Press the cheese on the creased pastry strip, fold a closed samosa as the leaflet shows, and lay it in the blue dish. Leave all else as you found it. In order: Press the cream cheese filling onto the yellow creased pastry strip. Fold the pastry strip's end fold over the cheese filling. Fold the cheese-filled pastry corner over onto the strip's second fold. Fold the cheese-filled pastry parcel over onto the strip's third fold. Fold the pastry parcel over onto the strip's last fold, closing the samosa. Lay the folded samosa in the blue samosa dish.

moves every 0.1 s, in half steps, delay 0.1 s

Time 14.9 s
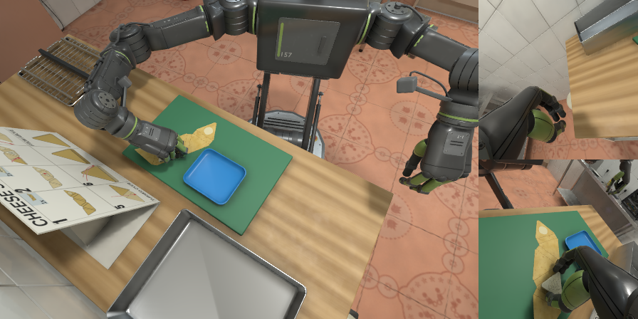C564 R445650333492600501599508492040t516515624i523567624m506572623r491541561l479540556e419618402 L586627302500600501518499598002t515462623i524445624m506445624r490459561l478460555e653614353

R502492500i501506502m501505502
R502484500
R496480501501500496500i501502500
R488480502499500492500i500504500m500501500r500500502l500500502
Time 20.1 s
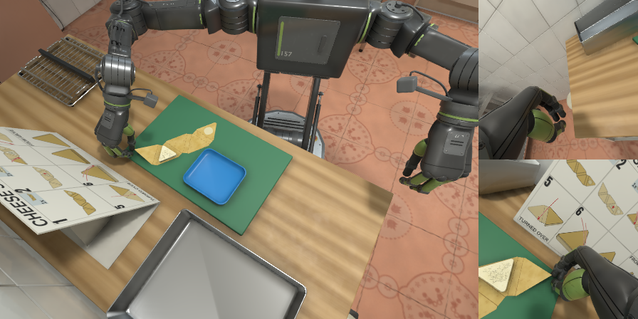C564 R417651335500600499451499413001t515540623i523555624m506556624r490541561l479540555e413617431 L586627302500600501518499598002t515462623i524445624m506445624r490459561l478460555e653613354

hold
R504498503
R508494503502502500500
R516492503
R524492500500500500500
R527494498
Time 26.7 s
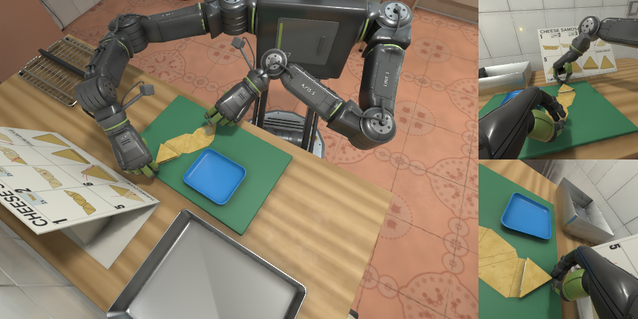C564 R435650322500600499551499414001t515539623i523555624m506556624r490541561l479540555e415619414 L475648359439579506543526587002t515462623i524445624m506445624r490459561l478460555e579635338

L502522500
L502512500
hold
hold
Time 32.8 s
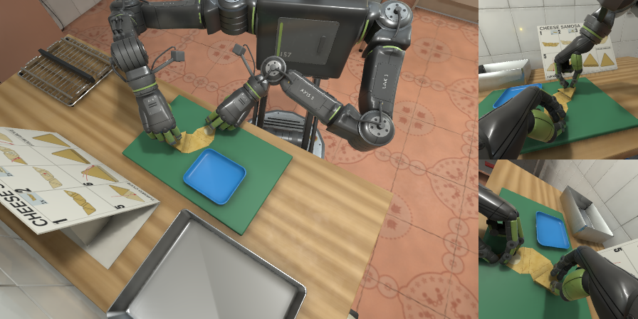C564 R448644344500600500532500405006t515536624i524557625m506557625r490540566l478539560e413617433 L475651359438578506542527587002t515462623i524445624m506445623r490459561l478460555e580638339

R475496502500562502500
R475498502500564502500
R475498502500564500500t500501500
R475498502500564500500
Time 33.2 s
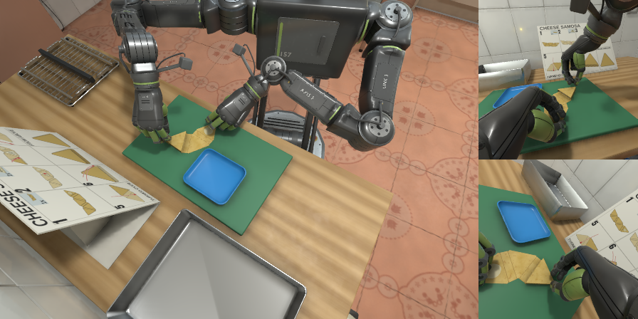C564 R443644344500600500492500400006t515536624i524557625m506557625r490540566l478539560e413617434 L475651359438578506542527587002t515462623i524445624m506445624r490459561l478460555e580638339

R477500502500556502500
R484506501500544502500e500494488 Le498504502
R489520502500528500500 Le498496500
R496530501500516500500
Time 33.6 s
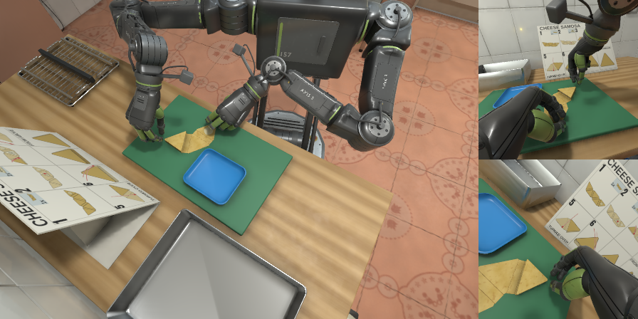C564 R438645344500600500456500410005t515537624i524557625m506557625r490540566l478539560e413616431 L475651359438578506542527587002t515462623i524445624m506445624r490459561l478460555e580639339

R500532502
R502524500
hold
hold
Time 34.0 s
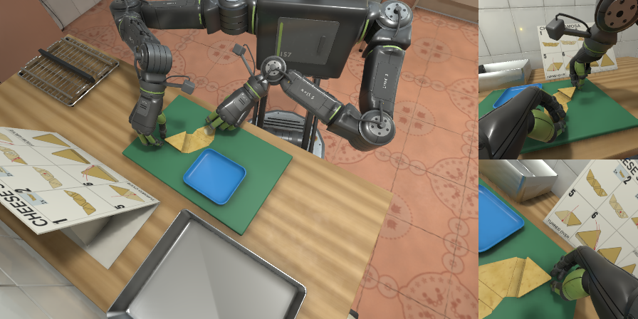C564 R438651344500600499452500412005t515537624i524557625m506557625r490540566l478539560e413617432 L475651360438578506542527587002t515462623i524445624m506445624r490459561l478460555e580638338

R502506500
hold
R502504500t501499500i499500500
R501500504502502500500
R501494506502506500500
R510494504
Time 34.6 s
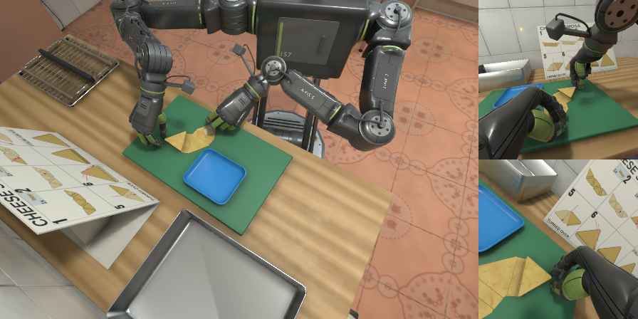C564 R438650345500600500450500413006t515536624i523557625m506557625r490540566l478539560e413617432 L475651359438578506542527587002t515462623i524445624m506445624r490459561l478460555e580638338

R520494499
R523496498i501500500
R519496497t499501500
R514490500
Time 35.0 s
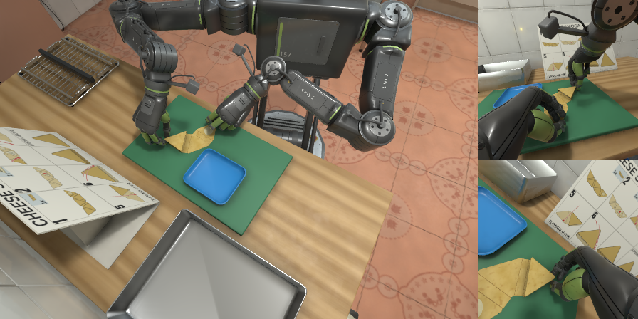C564 R441650345500600500450500414007t516536624i524558626m506557625r490540566l478539560e413617430 L475651359438578506542527587002t515462623i524445624m506446623r490459561l478460555e580638338

R514480500
R516472499i499497499
R518470499i499496499
R525468498t501500500i499495499
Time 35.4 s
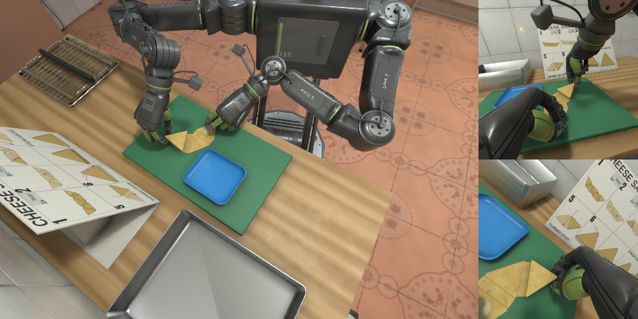C564 R443645344500600500449500414007t514537624i524560626m506557625r490540566l478539560e413616426 L475652359438578506542527587002t515462623i524445624m506446623r490459561l478460555e580638338

R529470499
R533472497i499494498
R537476498i499494498
R539482498t501501500i499493498
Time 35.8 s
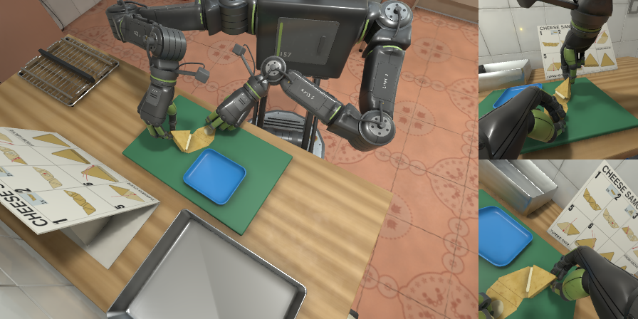C564 R448640344500600500450500414007t515536624i524559626m506557625r490540566l478539560e414614422 L475652359438578506542527587002t515462623i524445624m506446623r490459561l478460555e580638338

R541486497i499493498
R543494497
R543500497i499493497
R541506499t501503499i499492497
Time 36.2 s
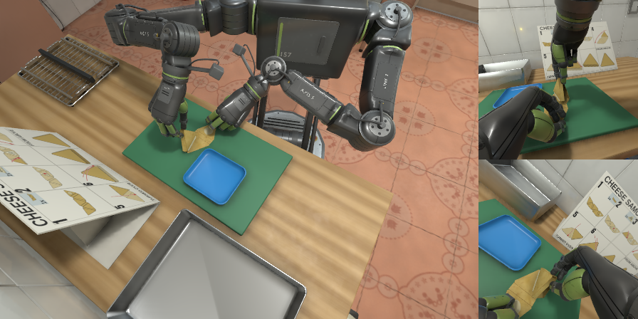C564 R457637343500600500450500414008t515535625i524559626m506557625r490540566l478539560e415613414 L475652359438578506542527587002t515462623i524445624m506446623r490459561l478460555e580638338

R539510498t501504499e506496475
R539516498500500500500i498493498e508494475
R536520500t501505499
R535526500
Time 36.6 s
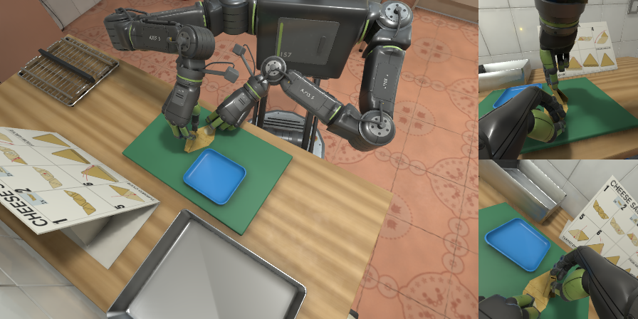C564 R464639342500600499449499414007t513535625i524558625m506557625r490540566l478539560e417612407 L475651359438578506542527587002t515462623i524445624m506446623r490459561l478460555e580638338

R535532500
R540530501
R538524500t504505499
R530512501m501497501
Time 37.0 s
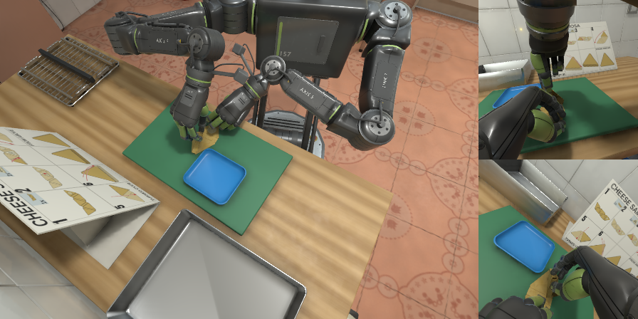C564 R470640341499600498449497414009t513535625i524558626m505559625r490540566l478539560e420611401 L475652360438578506542527587002t515462623i524445624m506446623r490459561l478460555e580638338

R516502501t505506499i497491497
R491500503m501496500 L500504500500500498500
R473502506t505507498m501496499
R462504508t505508498m501496499
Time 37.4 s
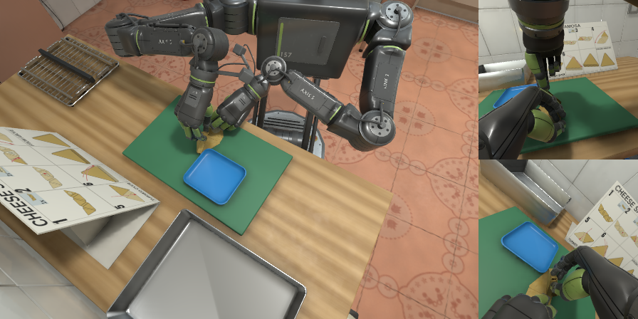C564 R470639341500600499450499413009t514534625i524557626m506558626r490540566l478539560e419611402 L475651359438578506542527587002t515462623i524445624m506446623r490459561l478460555e580638338

R462508510
R477508506t504510498m500498499
Rt504510497m500500499
Rt504510497m500502499
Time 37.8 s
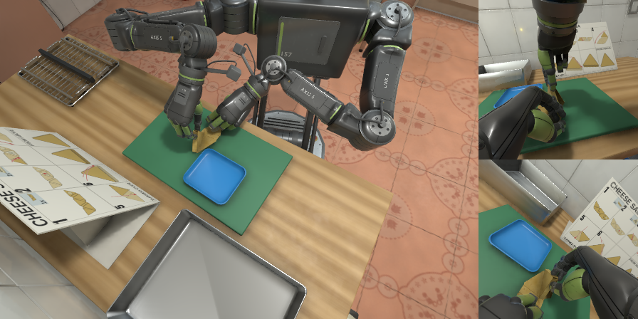C564 R465638342500600499450499413007t515534625i523558626m507555625r490540566l478539560e417612407 L475651359438578506542527587002t515462623i524445624m506445624r490459561l478460555e579638338

Rt504511497m500502500
Ri498490496
hold
R500500500500500500500t504511497 L500500500500500500500
Rt504512497
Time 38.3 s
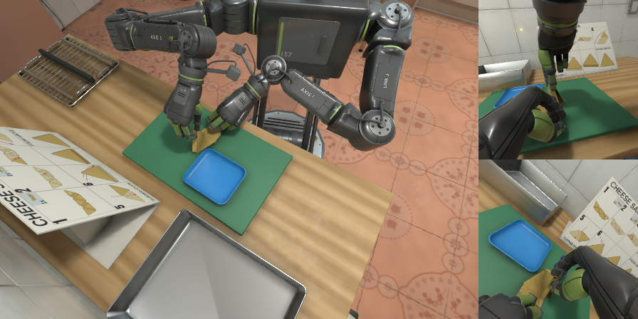C564 R465638342500600499450499413008t515535625i524558626m507557625r490540566l478539560e417612407 L475651359438578506542527586002t515462623i524445624m506445624r490459561l478460555e579638338

Ri498489496
hold
Rt505512496
Rt505512496
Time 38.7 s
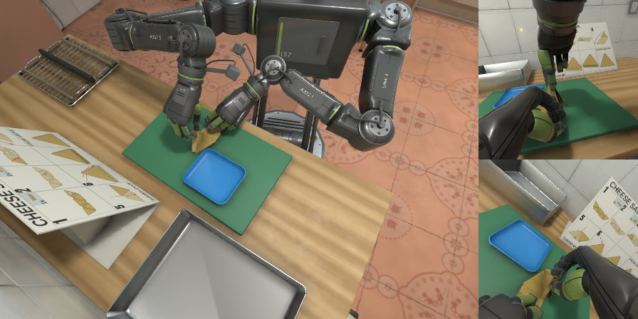C564 R465638342501600498450499413007t515535625i524558625m507557625r490540566l478539560e417612407 L475651360438578506542527586002t515462623i524445624m506445624r490459561l478460555e579638338

Rt505513496
R506510499i498488496 L504504499
R513522496504500503500 L507508495502500498500
R519532495 L507510495
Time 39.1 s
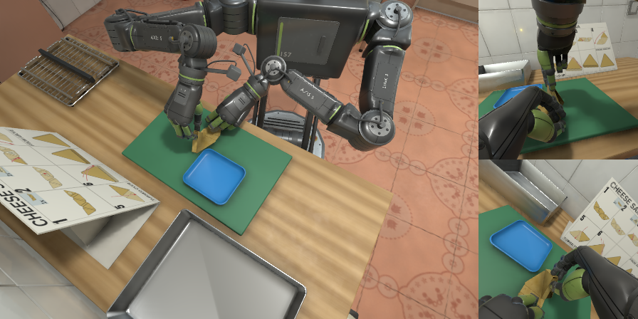C564 R466639342500600498450499413007t515535625i524557626m507557625r490540566l478539560e418612405 L475651360438578506542527586003t515462623i524445624m506444625r490459561l478460555e580638338

R521538495t505514496 L503510494503498496500
R521536497
R519522495504502501500t504516496i497489496
R513504496t503517495m500501501
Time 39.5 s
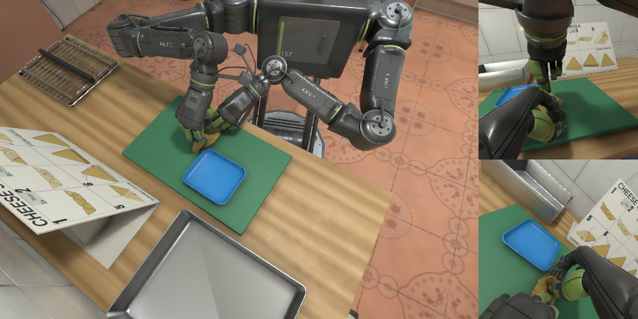C564 R471642341500600499450499413008t517534625i525557625m507557624r490540566l478539560e419613402 L475651359438578506542526587003t515462623i524445624m507443624r490459561l478460555e580638338

R506486499
R492482501t502517494m500501502
R475488502t502516494
R465496504i497490496
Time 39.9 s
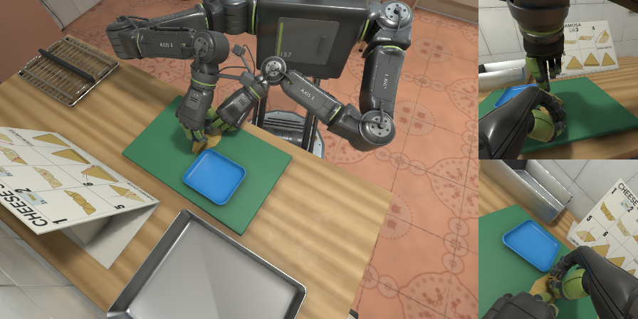C564 R471641341500600500450500414006t516536625i524556625m506558626r490540566l478539560e420612400 L475652359438579506542526587003t515462623i524445624m506444624r490459561l478460555e580638338

R463504506m500499500
R471508505t502516494m500499499
hold
hold
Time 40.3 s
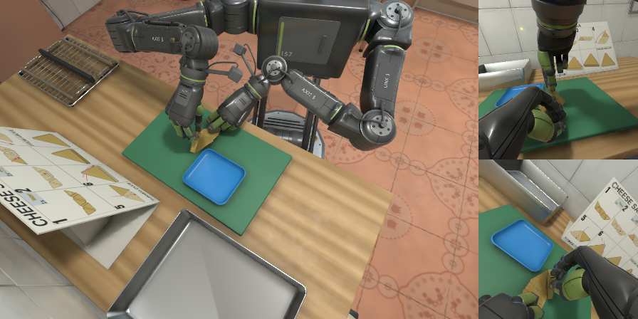C564 R465639342500600499450499413006t515536624i524557625m506557626r490540566l478539560e418613406 L475651359438578506542527587003t515462623i524445624m507443625r490459561l478460555e580638338

hold
R500510500t503508495i497498496m500508500
R502506498t503506496i497500496
Rt503504496i497500496
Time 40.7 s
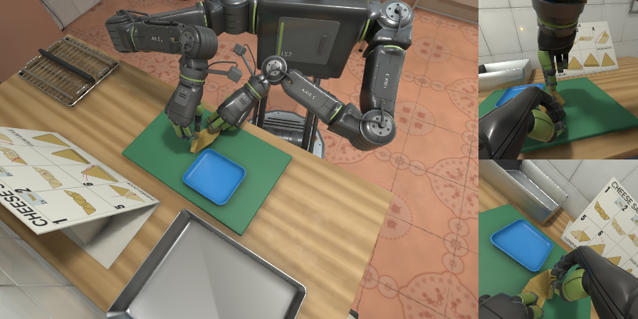C564 R465639342500600500450500413009t514537623i522559624m506562625r490540566l478539560e418613406 L475651359438578506542526587003t515462623i524445624m506443624r490459561l478460555e580638338

R500502500t503503498i499500498
R500498500t503502499i499500500
R502494500t503501500i500501501
R502488498t501499501i501506502m500499500
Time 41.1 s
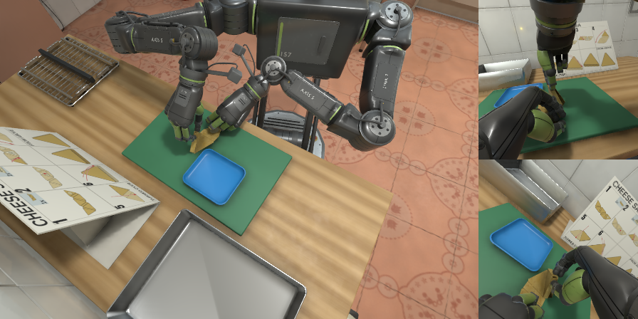C564 R465639342500600500450500414012t516536622i521561623m506565625r490540566l478539560e418612405 L475651359438579506542526587002t515462623i524445624m506445624r490459561l478460555e580638338

R502484498t499499501m500498499r500500498l501500498
R502488500t499498501i502505501r500500497l501500497
Rt499494502i502499501m500501500r500499500l501500500
Rt499494502i501498501r500500502l500500501
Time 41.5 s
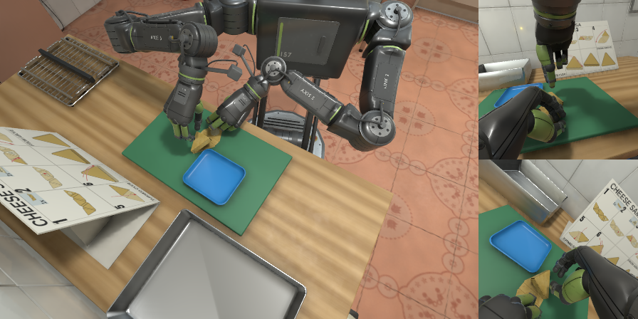C564 R465637342500600500450500414017t516533623i523567625m506563625r490540564l479539558e418612405 L475652359438579506542526587002t515462623i524445624m506445624r490459561l478460555e580638338

hold
Rt500504500i500496500m500496500 L504504501
R506502501i500495500 L504496501
R510508500t500506500i500495500m500495500 L504486499
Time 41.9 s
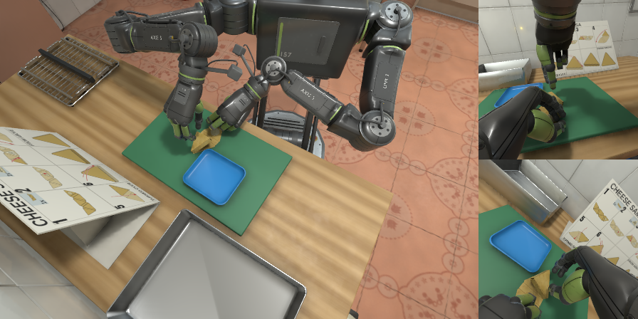C564 R465637342500600500450500414017t515531624i524563625m506563625r490540566l479539559e418612404 L475651359439579506542526587003t515462623i524445624m506444624r490459561l478460555e580638338

R512512500t500504500i500495500m500495500 L507482497504502499500
R514512500t500502500i500499500m500499500r500500499 L513486496508504499500
R514510500t500504499i500498499m500498499r500500497l500500498 L519492495512504498500
R512510500t500502500i500499500m500499500r500500499l501500500 L521496493514504498500
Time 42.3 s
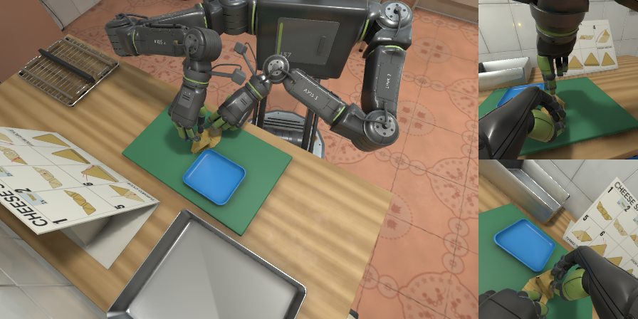C564 R468640341500600500450500414007t515537624i524559625m506558625r490540565l479539559e419613402 L477649358440579512544520587002t515462623i524445624m506444624r490459561l478460555e583637337

Rt500503499i500498500m500498500r500500498l500500499 L519502495512504498500
Rr500500498l500501498 L515506496509504497500
Rt500499500r500500501l500500501 L508510499
L504514501e506502499
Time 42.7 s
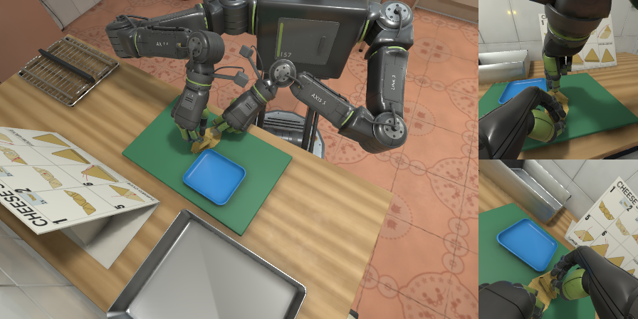C564 R468641341500600500450500414003t516539623i524557625m506556625r490540563l479540557e419613402 L480651357442579519547514587002t515462623i524445624m506444624r490459561l478460555e587638337

Rm500501500l500500502e499492504 L502510500
Rl500500501
hold
hold
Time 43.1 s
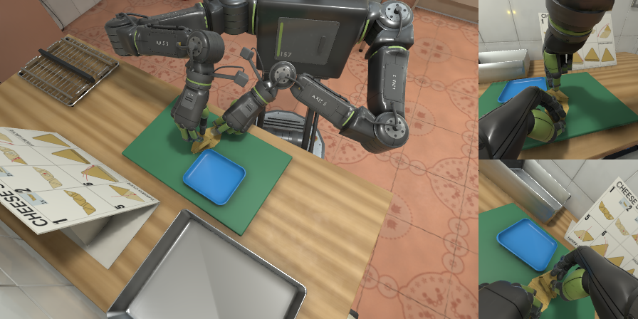C564 R468641341500600500450500414005t515537624i524557625m506557625r490540566l479539559e419612403 L480651357441579519547514587002t515462623i524445624m506445624r490459561l478460555e587638337

R502510500
R504522501
R504526503
R502524502
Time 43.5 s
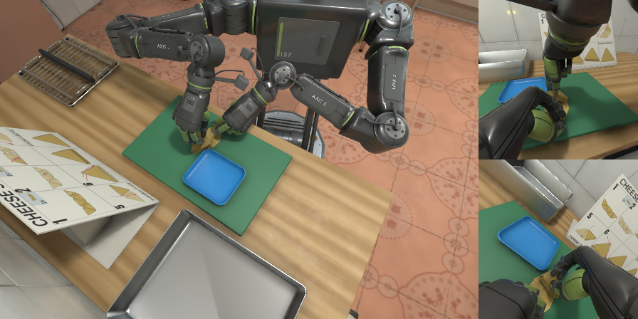C564 R469644341500600500450500414004t515537624i524556625m506557625r490540566l479539560e419613403 L480651357441579519547514587002t515462623i524445624m506445624r490459561l478460555e587638337

R502526502
R502516500
R502510502
R502508500t500499501
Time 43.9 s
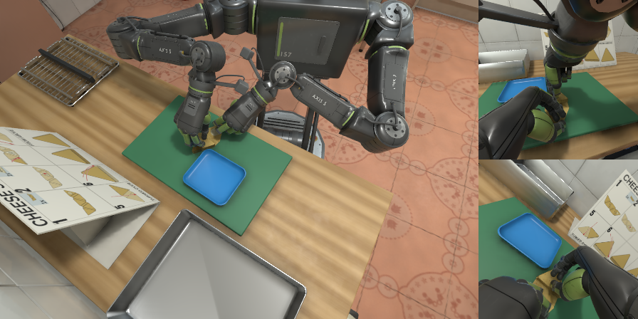C564 R468647341500600500449500414005t515537624i524556625m506557625r490540566l479539560e418615404 L480651357441579518547514587003t515462623i524445624m506444624r490459561l478460555e587638337

R502498500i500501501
R500486500502498500500
R499482496500488500500
R495484491500476500500
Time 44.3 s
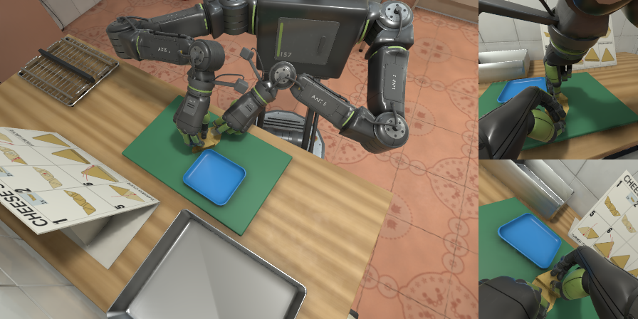C564 R468646341500600501451501413006t515536625i524557626m506557625r490540566l479539560e418614403 L480651357441579519547514587002t515462623i524445624m506445624r490459561l478460555e587638337

R488492488500460500500
R485496483500446500500i500500499
R481498479498440500500
R481498479498438500500
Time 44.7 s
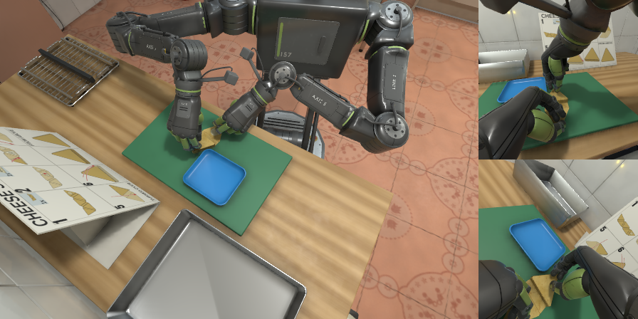C564 R465645337500600501487501401006t515536625i524557625m506557625r490540566l479539560e415616413 L480651357441579519547514587002t515462623i524445624m506445624r490459561l478460555e587638337

R481498479500436500500
R481498479500436500500
R483502481500444498500
R488506486498456500500
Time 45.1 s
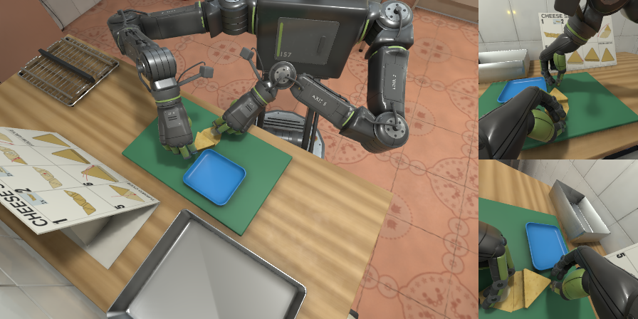C564 R461645333500600501527501404006t515536625i524557625m506557625r490540566l479539560e414617416 L480651357441579519547514587002t515462623i524445624m506445624r490459561l478460555e587638337

R493518491498472500500
R499530496500486500500e497500506
R500532500e499502508
R502522502500498502500
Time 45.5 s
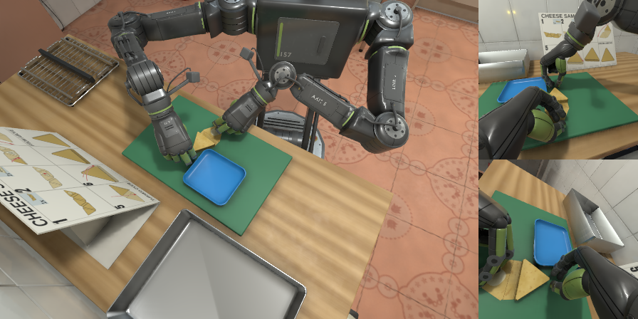C564 R459650331500600501544501410006t515536625i524557625m506557625r490540566l479539560e414619416 L480651357441579519547514587002t515462623i524445624m506445624r490459561l478460555e587638337

R501512504
R502512502
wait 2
R500506500
R502500500500498500500t501500499
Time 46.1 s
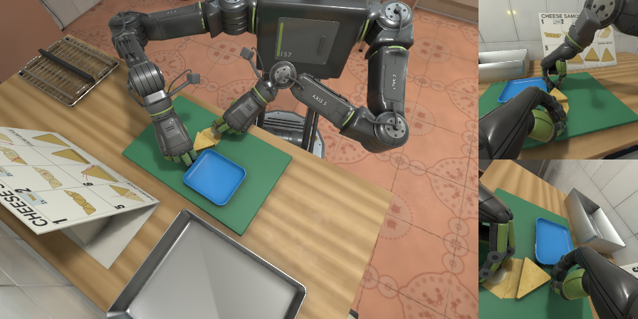C564 R459650331499600500545500411005t515537625i524557625m506557625r490540566l479539560e414619416 L480651357441579518547514587003t515462623i524445624m506444624r490459561l478460555e587638337

R507498507
R512498514500500500500
R515498517i500501500
R514496515t500503500i500499500m500499500r500500499l500500499
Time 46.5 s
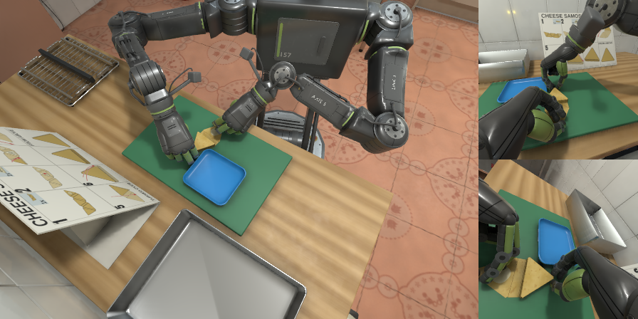C564 R461650332500600500545500411005t515537624i524557625m506557625r490540566l479539560e414619417 L480651357441579519547514587002t515462623i524445624m506445624r490459561l478460555e587638337

R510488512r500500497l500500497
R509480510
R512472510i499497499m500499500r500500497
R516468515l501501498
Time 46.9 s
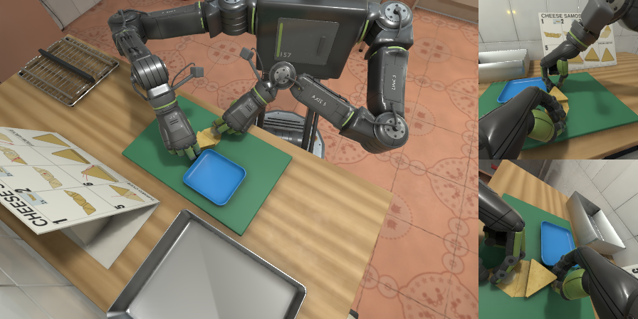C564 R462647335499600500545500411004t513539624i524559626m506556625r490540563l478539557e414618418 L480651357441579519547514587002t515462623i524445624m506446623r490459561l478460555e587638337

R517466517t503501500r499501498
R521468522t503500500i500498499r499501499
R524472524m500501500l500500501
R526476529r500500501
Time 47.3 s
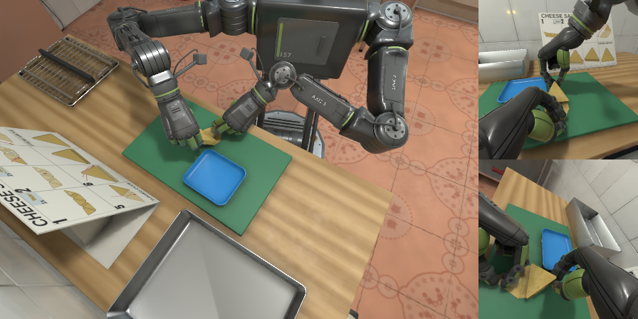C564 R465641338499600500545500411005t513538624i523559625m506556625r490541561l479540555e414617418 L480651357441579519547514587002t515462623i524445624m506445623r490459561l478460555e587638337

R527482531t504502500
R527486531t504504499i499496499m500499499
R529494533r500500499l500500499
R527500531m500499500 L502502500
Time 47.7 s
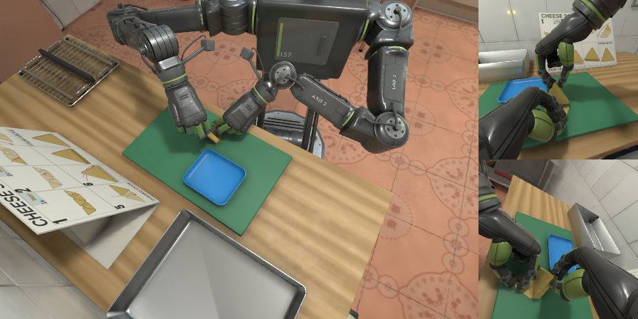C564 R470637344499600500545500411007t514536624i524559625m506556624r490541562l479540556e414615419 L480651357441579519547514587002t515462623i524445624m506445623r490459561l478460555e587638337

R517502519t504505499 L504490501
L506476499
L520468491
R503502505 L540470482
